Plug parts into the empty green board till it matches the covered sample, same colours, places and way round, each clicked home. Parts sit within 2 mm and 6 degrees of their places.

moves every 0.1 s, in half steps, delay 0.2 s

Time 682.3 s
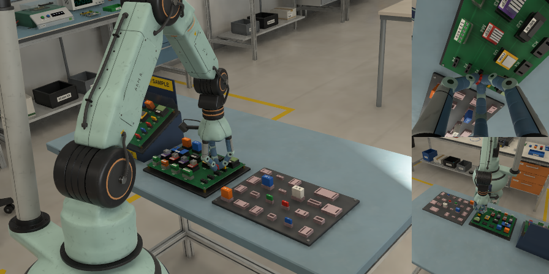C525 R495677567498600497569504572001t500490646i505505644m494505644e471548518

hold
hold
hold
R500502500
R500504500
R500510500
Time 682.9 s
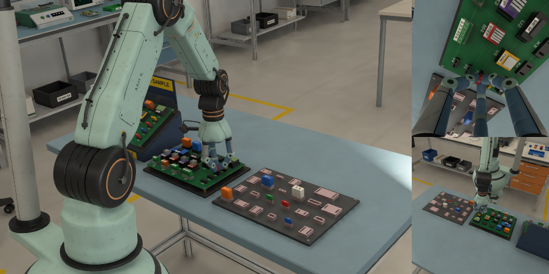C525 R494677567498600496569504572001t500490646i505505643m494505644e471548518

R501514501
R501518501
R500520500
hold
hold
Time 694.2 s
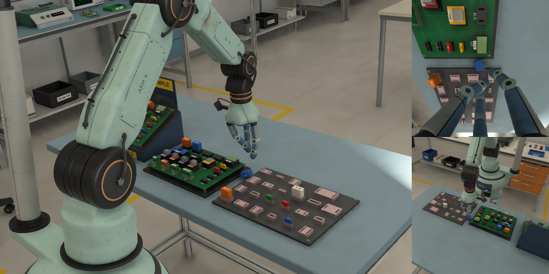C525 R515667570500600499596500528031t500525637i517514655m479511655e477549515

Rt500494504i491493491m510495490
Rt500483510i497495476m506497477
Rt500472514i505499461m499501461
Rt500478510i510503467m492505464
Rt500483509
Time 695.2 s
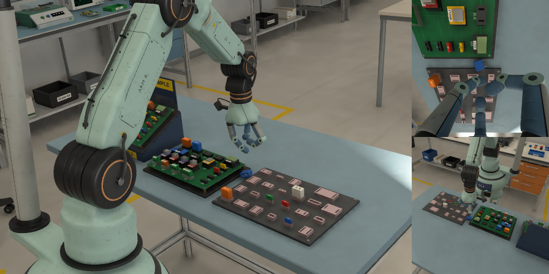C525 R515667570500600499596500528010t500502646i515509609m484510609e477549515

R478510477501500501500
R474524473
R479530475
R488526486
R497516497
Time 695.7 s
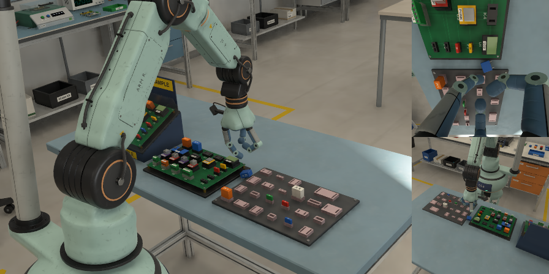C525 R510670564500600500596501528010t500500647i517510609m483510608e475547513

hold
hold
hold
hold
R500500500
hold
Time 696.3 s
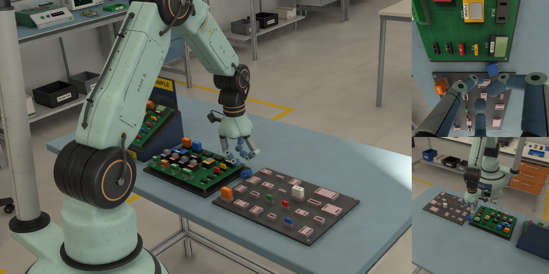C525 R509673564499600500596501528010t500500647i517510609m483510608e476548514

hold
R500518500
R501534501499500501500
R501538501
R500534500
R499528499
R500520500
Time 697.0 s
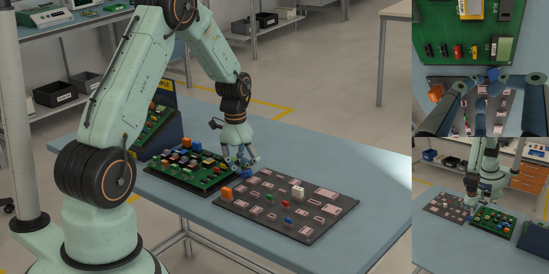C525 R510680564499600499596502528010t500500647i517510609m483510608e478552517

R500514500
R501510501
R504504504
R509500508
R512500514
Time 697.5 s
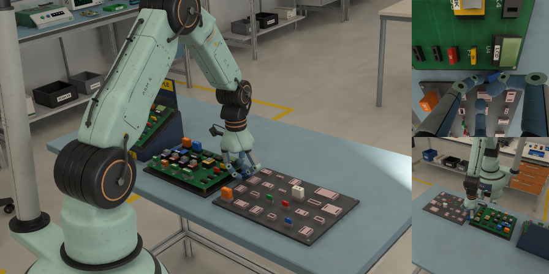C525 R510684564499600499596501528010t500500647i517510609m483510608e480554519

R516500518
R519500521
R518500519
R519500521
R520500519
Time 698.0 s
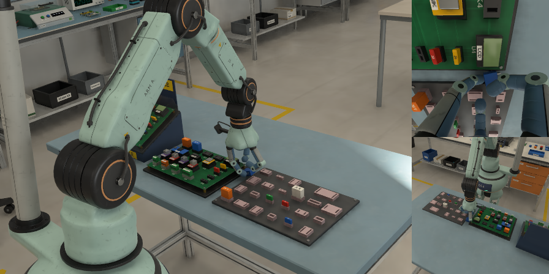C525 R514684569499600499596502528010t500500647i517510609m483510608e482557521

R520500519
R518500519
R518500519
R519500521
R520500519
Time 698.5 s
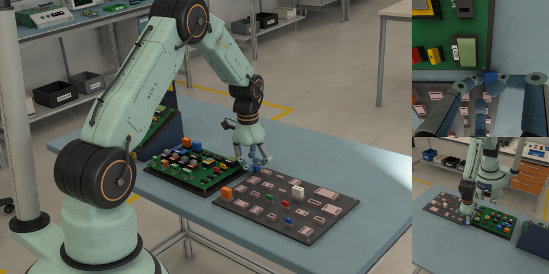C525 R519684574499600499596502528010t500500647i517510609m483510608e484561524

R520500519
R518500519
R518500519
R519502521
R519500521
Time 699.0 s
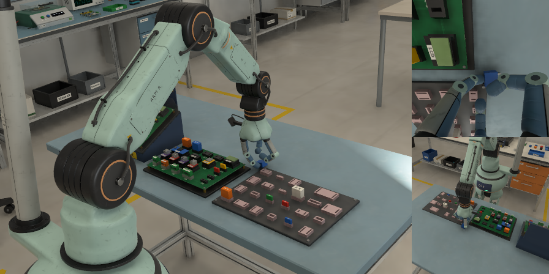C525 R525684579499600499596502528010t500500647i517510609m483510608e486566526

R513500515
R510500510
R506500505
hold
R499494499
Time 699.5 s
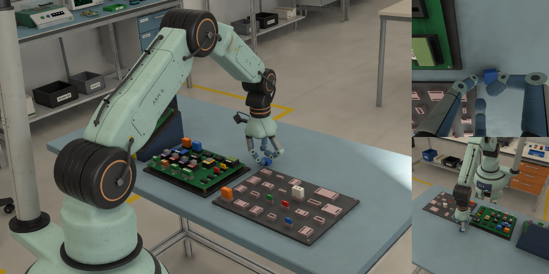C525 R528684583499600499596502528010t500500647i517510609m483510608e488569528

R496486496
R496476496
R499466499
R500444500
R501432501
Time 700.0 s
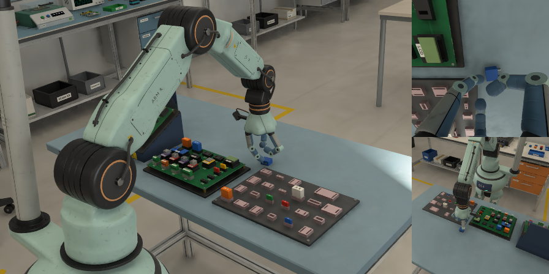C525 R528679582499600499596501528010t500500647i517510609m483510608e486566526

R500452500
R500484500
hold
hold
hold
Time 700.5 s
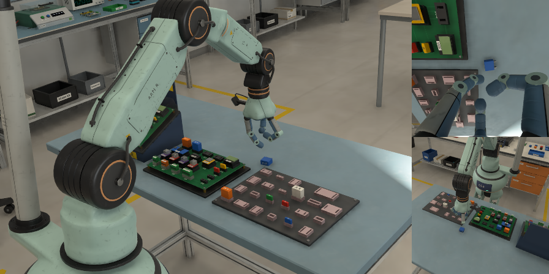C525 R528669583499600499596501528010t500500647i517510609m483510608e484561523

Rm500500501
Rt500488504i503502511m497501511
Rt500462509i517510531m483510531
Rt500441505i540523537m460523537
Rt500438496i547527524m453527524
Ri533519508m467519508
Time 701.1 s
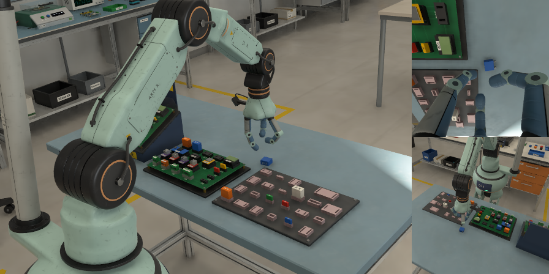C525 R528669583499600499596501528062t500463656i534520640m465520640e485561523

Rt500477493i518510499m482510499
hold
Ri503502499
Rt500501499i502501498m498501498
Rt500507502i493496502m506497502
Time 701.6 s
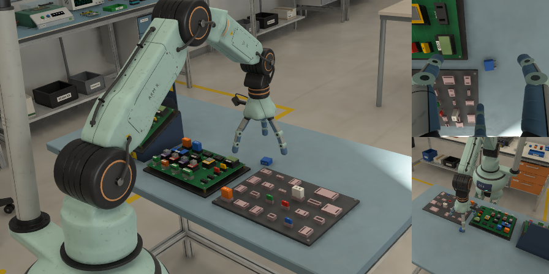C525 R528669583499600499596501528142t500419647i571541647m429541647e485561523

Rt500515505i489494504m511494504
Rt500515505i489494504m511494504
Rt500516504i489494503m511494503
Rt500520502i489494503m511494503
Rt500521501i489494502m511494502
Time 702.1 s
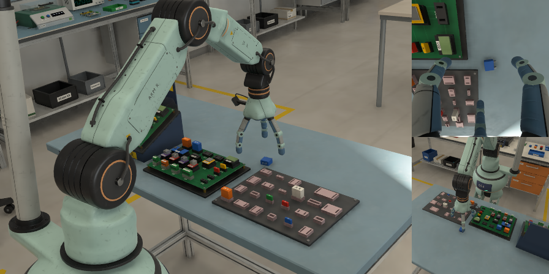C525 R528669583499600499596501528117t500437652i559534651m440534651e485561523

Rt500521499i489494501m511494501
Rt500520497i489493501m511494501
Rt500520496i490494500m510494500
Rt500519495i492495500m509495500
Rt500519493i494497499m506496499
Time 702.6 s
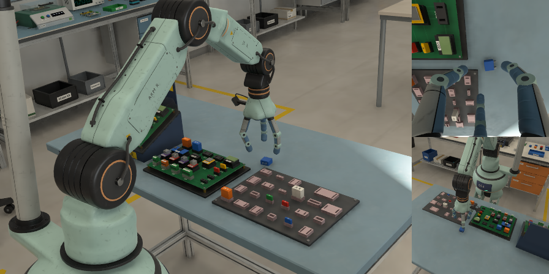C525 R528669583499600499596501528069t500471651i542524653m457525653e485561523

Rt500518492i496497499m505497499
Rt500517490i504502498m497502498
Rt500516489i496498499m504498499
Rt500515488i495497499m505497499
Rt500514487i493496499m507496499
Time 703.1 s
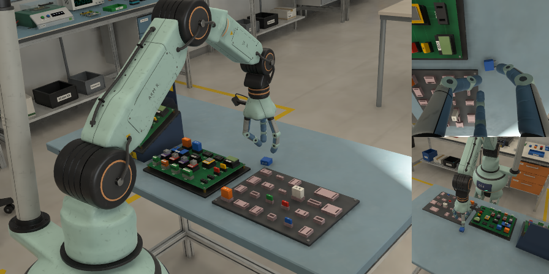C525 R528669583499600499596501528042t500500637i538522651m462522651e485561523

Rt500512488m504497498
Rt500511485i497498498m503498498
Rt500510490i497499498m503498498
Rt500509489i497499498m503498498
Rt500506492i497498498m503498498
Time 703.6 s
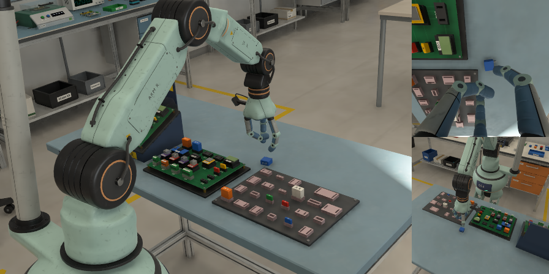C525 R528669583499600499596501528043t500521616i530517649m470517649e485561523

Rt500503495i497498498
Rt500501497
Rt500501497
hold
Rt500500499
R500498500503496497500t500500499
R500496500507488493500t500500499
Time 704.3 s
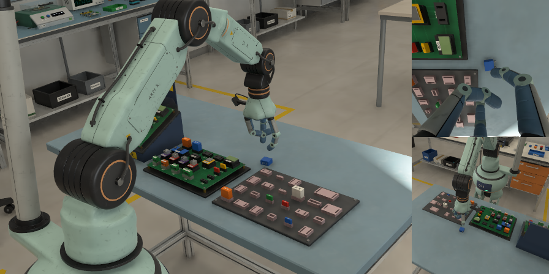C525 R528669583499600499596501528043t500527606i526515646m473515647e485561523

R500496500514478488500t500500498
R501498501519468485500
R501498501523460478500t500501498
R501500501524454471500t500501497
R501506501523454467500
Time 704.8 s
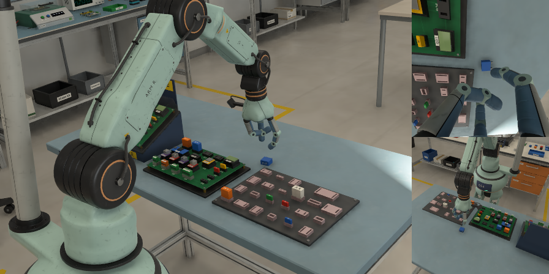C525 R528669583508599511588488545043t500527604i526515646m473515647e481554519

R501514501521456468500
R501530501519462471500t500500501
R501544501512472476500
R500542503507484484500
R500536500504494493500
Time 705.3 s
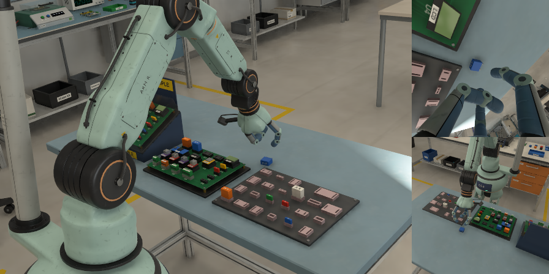C525 R529673584525590536557456570043t500528602i526515646m473515647e480552516

R501532499501498496500t500500499
R501528499501498499500
R500522500
R499516499
Rt500500501
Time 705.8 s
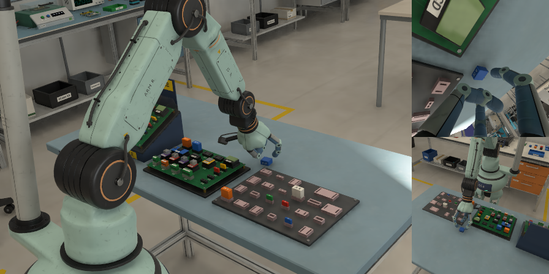C525 R530682584529587540550451572043t500528602i526515646m473515647e483556520

hold
R500500500
Rt500500499
hold
hold
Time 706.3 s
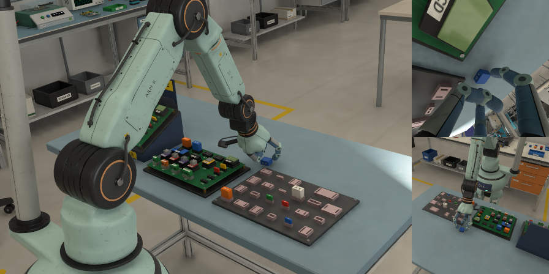C525 R529684584529587540550451571043t500528603i526515646m473515647e483557520

R500500500500500500500t500500501
R501502499
R501504499
R500506500
R500506500t500500499
R500508500
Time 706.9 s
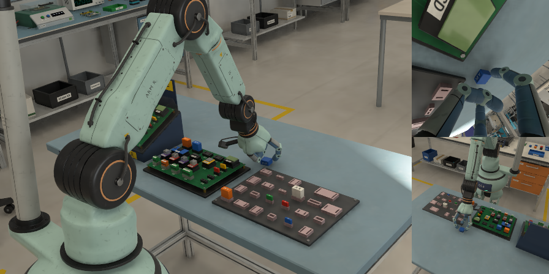C525 R530684584529587540550451571043t500528603i526515646m473515647e483557520

R500510500
R500508500
R500504500t500500501
R500502500
R500502500
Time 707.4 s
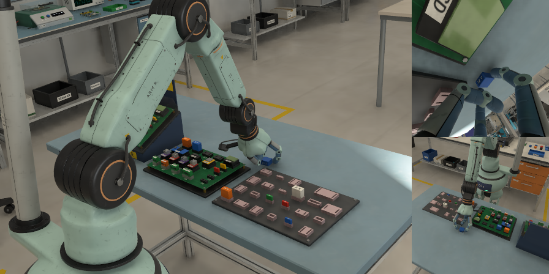C525 R529686584529587540550451571043t500528602i526515646m473515647e484558521

Rt500500499
hold
hold
Rt500500501
Rt500500501
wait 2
Rt500500499i498498501m503499501
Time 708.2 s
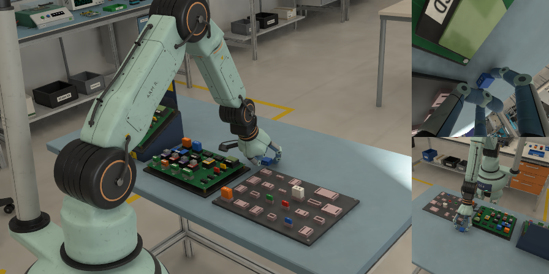C525 R529687584529587540550451571043t500528603i526515646m473515647e484559521

hold
Ri498499501
Ri497499500m503498500
Rt500500501i496498500m503498500
Rm504498500
Ri496498500m504498500
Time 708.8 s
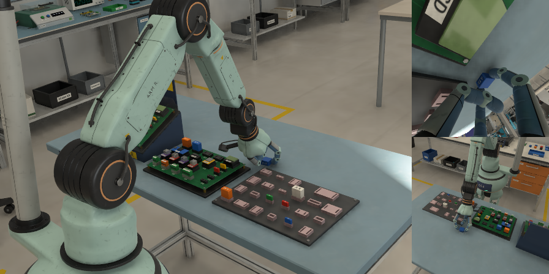C525 R529687584529587540550451571038t500528602i522513647m477513648e484559521

Rt500500499i496498499m504497499
Ri495497499m505497499
hold
Rt500500501i494498498
Ri493498498
hold
R500500500i493499498
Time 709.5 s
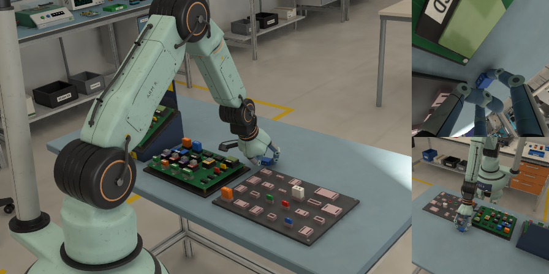C525 R529687584529587540550451571033t500528602i520511648m479511648e484559521

R500496500
R500492500
R500488500
R500484500
R500482500
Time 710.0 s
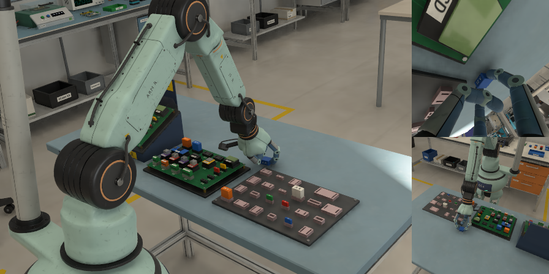C525 R529685584529587540550451571033t500528603i519510648m479510648e483558521

R500486500
R500490500
R501494501
hold
R500500500
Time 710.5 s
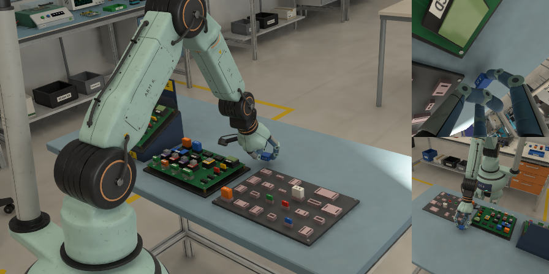C525 R530682584529587540550451571033t500528603i519510648m479510648e482556519

hold
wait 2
R500492500
R500484500
R501480499
R500480500499498499500
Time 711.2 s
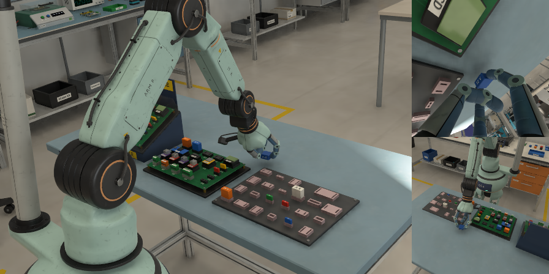C525 R530680584529587540550451571033t500528603i519510648m479510648e482554518

R499478501
R499478501497498500500
R499482501490494496500
R500486503486490492500
R502490504484490488500
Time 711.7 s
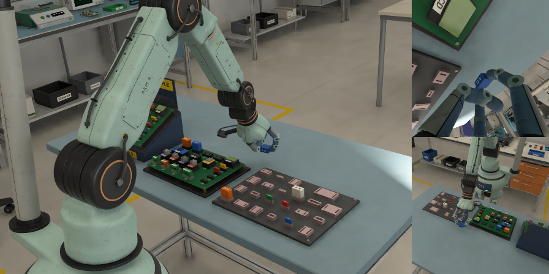C525 R529675584529588538547453575033t500528603i519510648m479510648e479551516

R503492506474486484500
R502496510460476479500
R502498513448468476500
R500500511444466478500
R500500511443466479500
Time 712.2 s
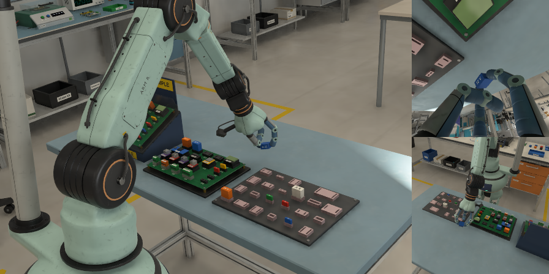C525 R530673585538591517524473593033t500528603i519510647m479510648e476554522

R500502511440466482500
R499502513439468487500
R499502513439468489500
R500502511439470492500
R500504508436470495500
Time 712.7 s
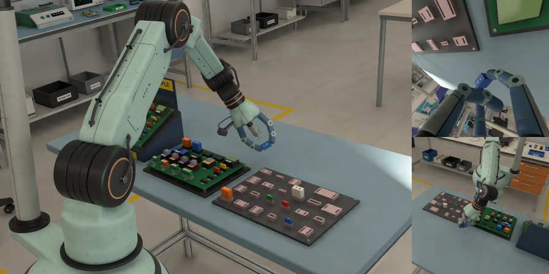C525 R531673588551584481491527596033t500528603i519510647m479510648e473567535

R500504508435472500500
R502504510436474501500
R502506510438478502500
R500508508442480503500
R500516506452484505500
